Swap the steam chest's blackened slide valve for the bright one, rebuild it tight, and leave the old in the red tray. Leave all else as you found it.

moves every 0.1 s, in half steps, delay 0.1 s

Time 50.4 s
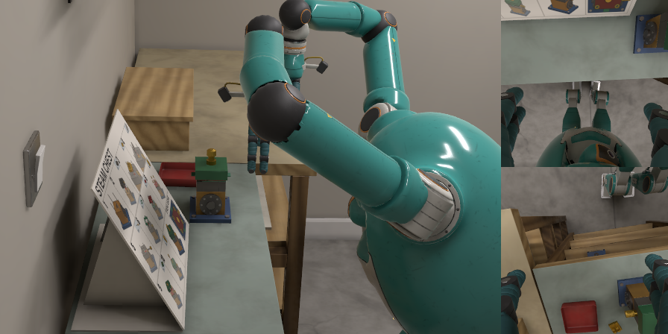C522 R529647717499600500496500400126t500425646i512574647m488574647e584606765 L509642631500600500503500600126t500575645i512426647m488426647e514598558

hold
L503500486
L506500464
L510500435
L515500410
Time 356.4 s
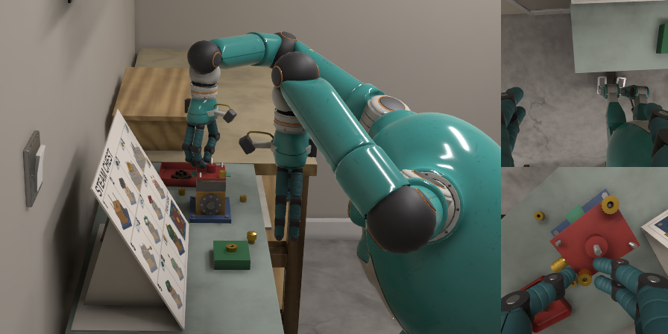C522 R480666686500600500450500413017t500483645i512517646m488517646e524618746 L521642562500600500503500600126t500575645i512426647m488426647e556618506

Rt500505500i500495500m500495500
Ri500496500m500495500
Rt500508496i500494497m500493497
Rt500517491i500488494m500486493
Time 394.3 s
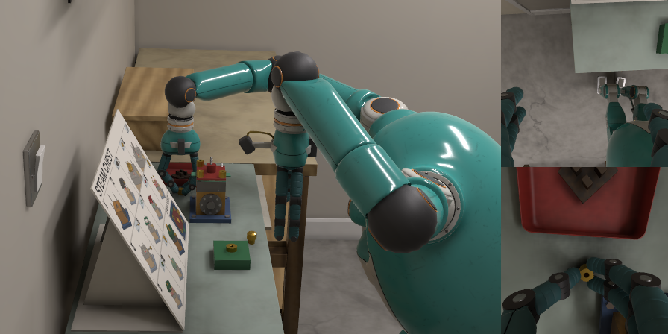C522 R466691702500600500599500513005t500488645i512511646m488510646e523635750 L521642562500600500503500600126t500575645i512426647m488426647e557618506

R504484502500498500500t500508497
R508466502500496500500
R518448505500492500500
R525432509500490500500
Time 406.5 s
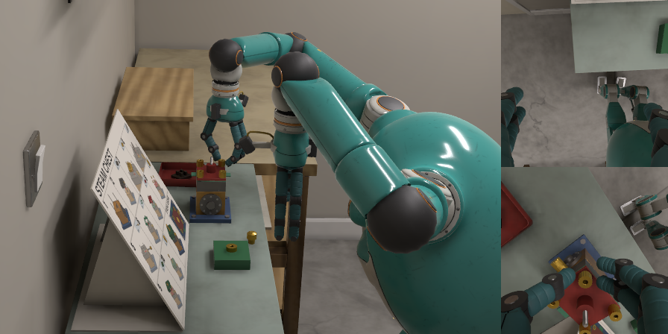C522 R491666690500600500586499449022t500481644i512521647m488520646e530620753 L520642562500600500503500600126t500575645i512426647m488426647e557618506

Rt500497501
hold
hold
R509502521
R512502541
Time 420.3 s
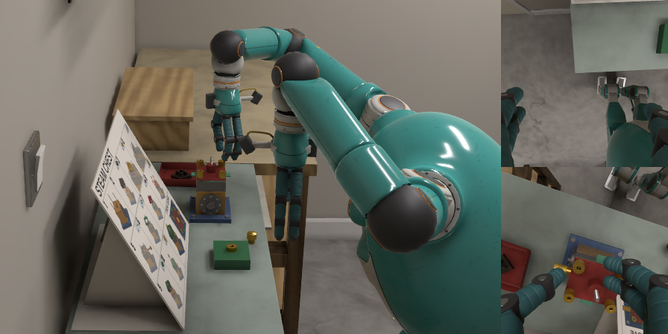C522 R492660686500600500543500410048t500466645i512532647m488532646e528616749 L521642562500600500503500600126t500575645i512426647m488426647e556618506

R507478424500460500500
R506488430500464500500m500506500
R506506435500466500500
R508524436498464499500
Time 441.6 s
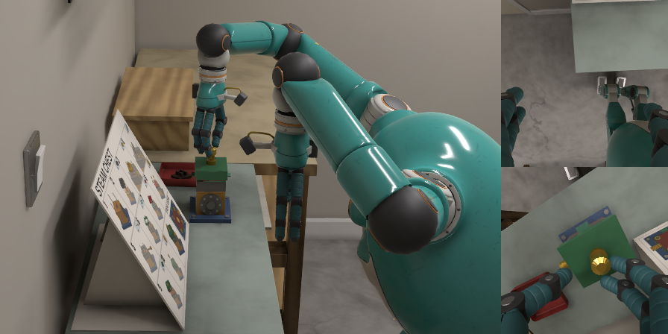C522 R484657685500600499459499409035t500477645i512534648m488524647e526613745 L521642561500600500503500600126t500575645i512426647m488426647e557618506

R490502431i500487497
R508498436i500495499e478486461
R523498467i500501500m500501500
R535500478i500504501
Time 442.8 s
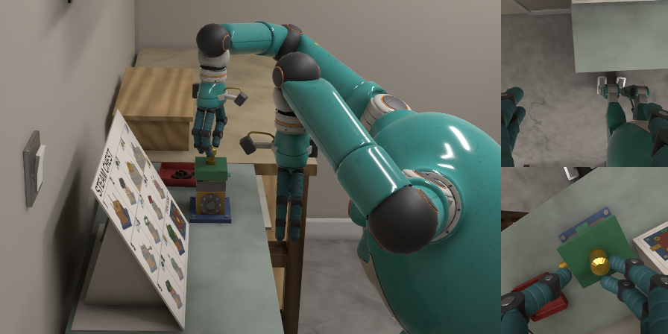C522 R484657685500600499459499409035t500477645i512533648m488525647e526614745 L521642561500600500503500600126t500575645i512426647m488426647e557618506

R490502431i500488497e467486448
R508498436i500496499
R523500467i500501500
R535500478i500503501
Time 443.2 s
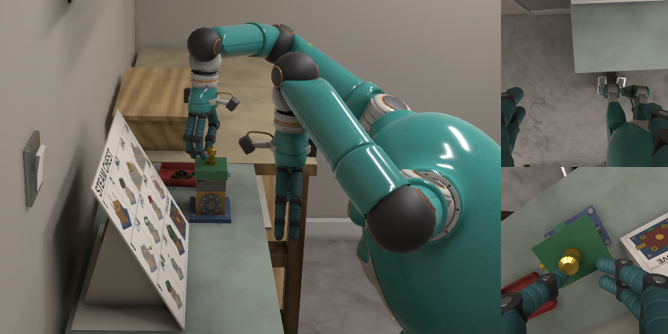C522 R481657677500600501459501409033t500471646i512520646m488523647e521612738 L520642561500600500503500600126t500575645i512426647m488426647e556618506

R536500483t500510499
R523500524t500512498
R507500570t500510498
R492500566t500502499
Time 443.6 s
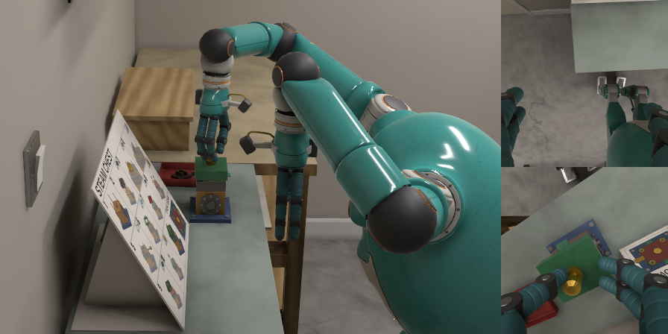C522 R487657677500600500459500409031t500475646i512523646m488523647e523612741 L521642561500600500503500600126t500575645i512426647m488426647e556618506

R480500532t500498501
R471502520m500494499
R467504514i500489498e493498492
R476504473t500499500i500487498m500499500e479490468
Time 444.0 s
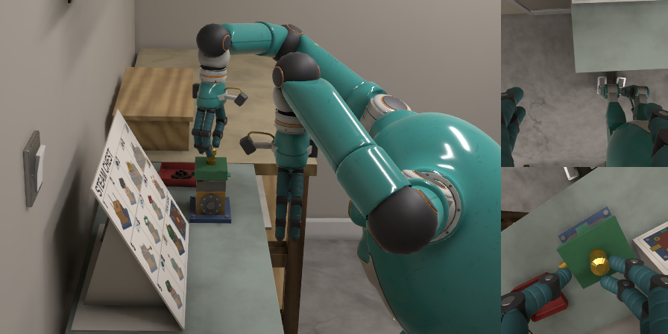C522 R484657685500600499460499409035t500477645i512533648m488524647e526614745 L521642561500600500503500600126t500575645i512426647m488426647e557618506

R488500430i500487498
R508500436i500496499
R523498467i500501500
R535500478i500503501
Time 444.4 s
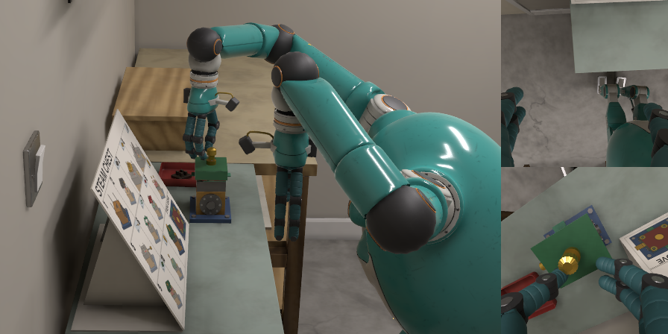C522 R481657677500600501459501409034t500470646i512520646m488523647e521612738 L520642562500600500503500600126t500575645i512426647m488426647e556618506

R536500483t500510499
R523498524t500512498i500502500
R507500570t500510498
R492502566t500503499
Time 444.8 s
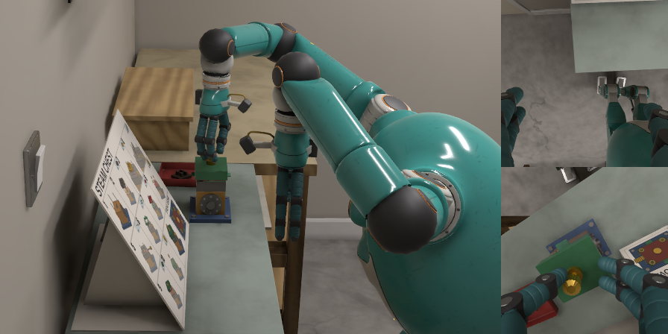C522 R487657676500600500459500409031t500475646i512523647m488523647e523612741 L521642561500600500503500600126t500575645i512426647m488426647e556618506

R479500534t500498500
R471502520m500495499e497498496
R468504512i500489498
R476502473i500486498
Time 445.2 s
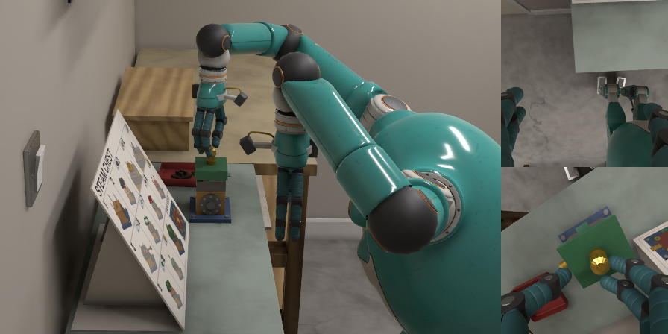C522 R484657685500600499459499409035t500477645i512533648m488524647e526613745 L521642561500600500503500600126t500575645i512426647m488426647e557618506

R489502433i500488498
R508498436i500496500
R523498467i500501501
R535500478i500503501
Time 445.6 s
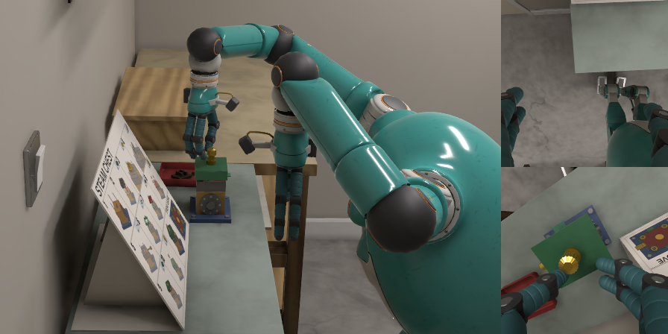C522 R481657677500600501459501409034t500471646i512520646m488523647e521613738 L520642562500600500503500600126t500575645i512426647m488426647e556618506

R538500480t500510499
R529500502t500512498i500502500e517492518
R516500529t500510498
R497500535t500502500
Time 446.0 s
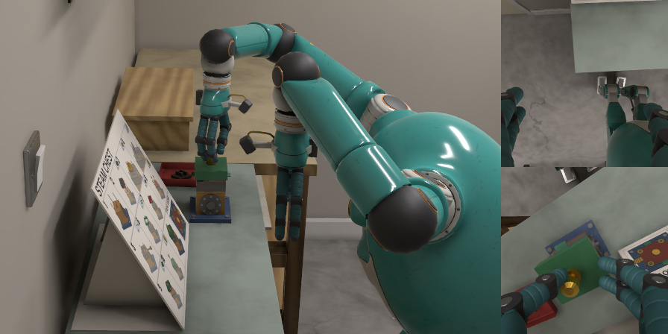C522 R488657675500600500459500409031t500475646i512523647m488523647e522611740 L521642561500600500503500600126t500575645i512426647m488426647e557618506

R480500521t500498501
R481500506
Rt500498500
hold
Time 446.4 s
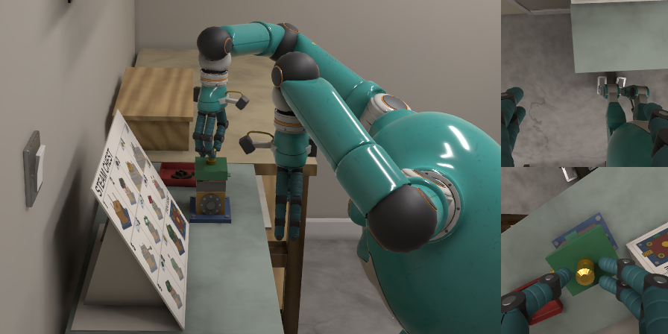C522 R485657679500600500459500409029t500477646i512523647m488523647e524612742 L521642562500600500503500600126t500575645i512426647m488426647e557618506

hold
R503502504
R504502509
R509502521
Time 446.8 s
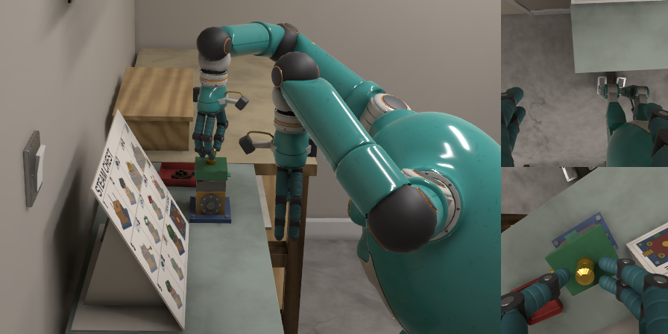C522 R486657680500600500459500409030t500476645i512523647m488523647e524612742 L521642562500600500503500600126t500575645i512426647m488426647e557618506

R512500529
R497500526
R481502522
R471502520i500493498m500494498
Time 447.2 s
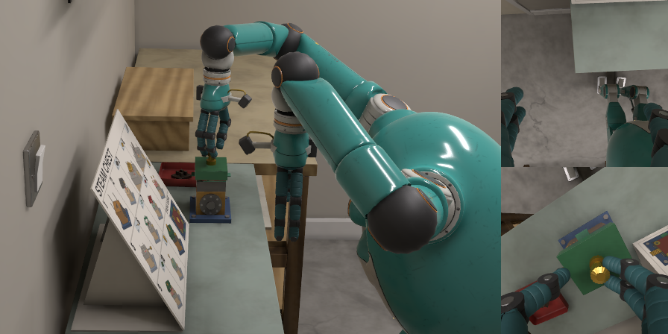C522 R487657684500600499460499409036t500476645i512529648m488529648e526613746 L521642561500600500503500600126t500575645i512426647m488426647e557618506

R467502514i500488498m500497499
R476502473i500485497m500499500
R490502431i500487497e465488447
R507500438i500496499
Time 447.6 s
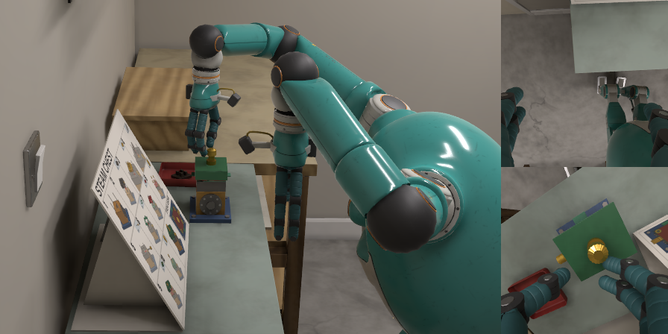C522 R481657684500600500459500409031t500476645i512524647m488523646e524614743 L520642562500600500503500600126t500575645i512426647m488426647e556618506

R522498469i500502501
R535500478i500504501
R536500483t500509498
R523498524t500511498
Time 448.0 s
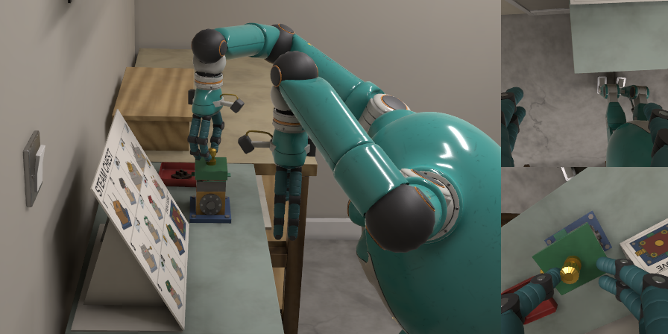C522 R484658676500600501459501409038t500467647i512522646m488523647e521612738 L520642562500600500503500600126t500575645i512426647m488426647e556618506

R507498570t500510498
R492502566t500503500
R479502534t500499501
R470502522t500497501
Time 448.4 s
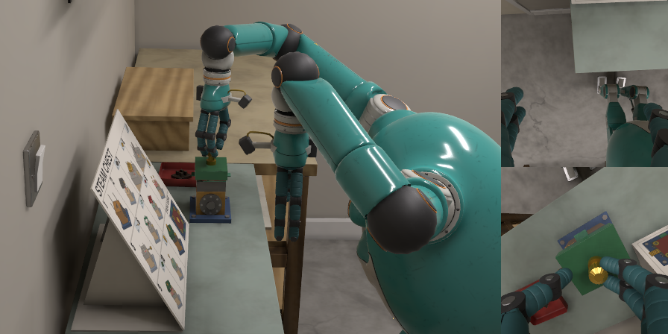C522 R487657684500600499460499409032t500479645i512528647m488528648e526613746 L521642562500600500503500600126t500575645i512426647m488426647e557618506

R467504514i500489499
R476504473i500486498e479490468
R490502431i500488498
R508498436i500496499
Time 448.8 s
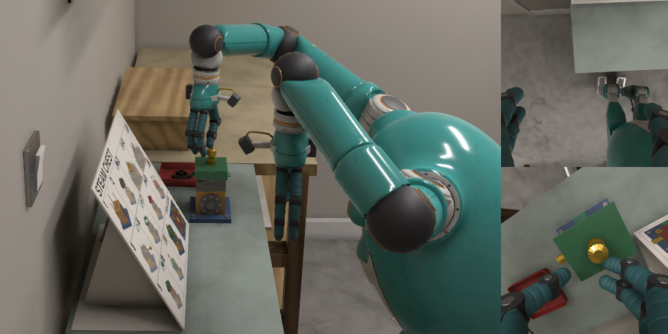C522 R481658684501600499459500409031t500476646i512525647m488523647e524614743 L520642562500600500503500600126t500575645i512426647m488426647e556618506

R523500467i500501500
R535500478t500505499i500503501
R536500483t500510498
R523500524t500511498
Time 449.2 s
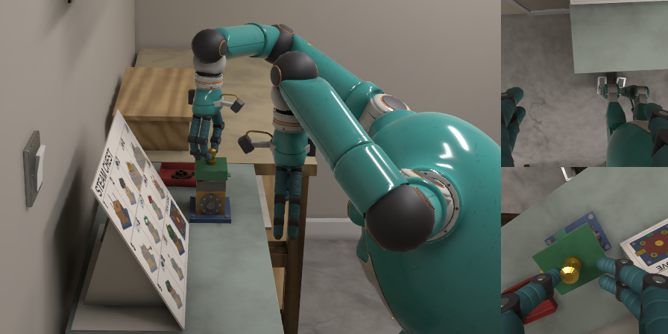C522 R484657676500600501459501409038t500467647i512522646m488523647e521612738 L520642562500600500503500600126t500575645i512426647m488426647e556618506

R507500570t500509498i500501500
R492500566t500503499
R479500534t500499500
R470502522t500497501
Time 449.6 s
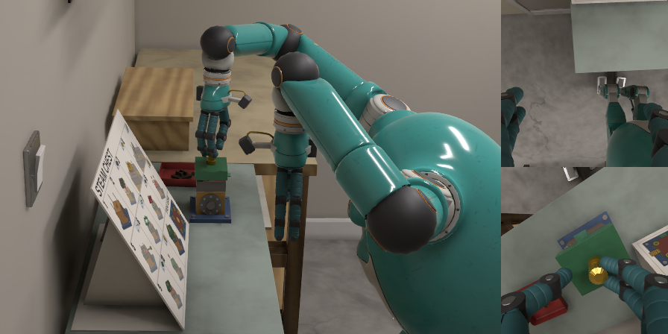C522 R487657684500600499460499409033t500478645i512528648m488528648e526614746 L521642562500600500503500600126t500575645i512426647m488426647e557618506

R467504514i500489498e495498493
R476504473i500486498e479490468
R490500431i500487497
R508498436i500496499
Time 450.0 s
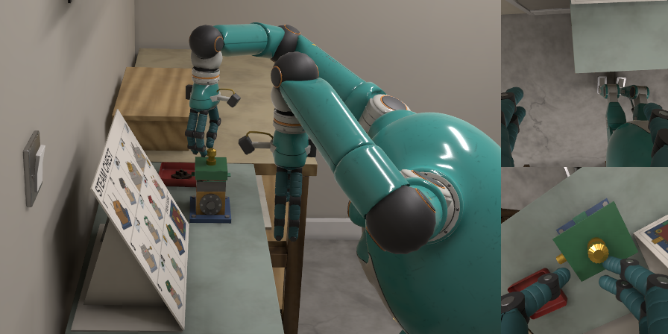C522 R481658684500600499459500409031t500476646i512525647m488523647e524613743 L520642562500600500503500600126t500575645i512426647m488426647e556618506

R523500467i500501500
R535500478t500505499i500504501
R536500483t500510498
R522498526t500512498
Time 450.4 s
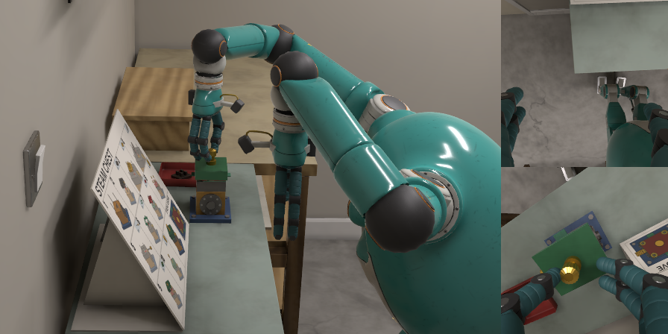C522 R484658676500600501459501409038t500467647i512521646m488523647e521612738 L520642562500600500503500600126t500575645i512426647m488426647e556618506

R507498570t500510498
R492500566t500502499
R479502534t500498500
R471502520e497498496
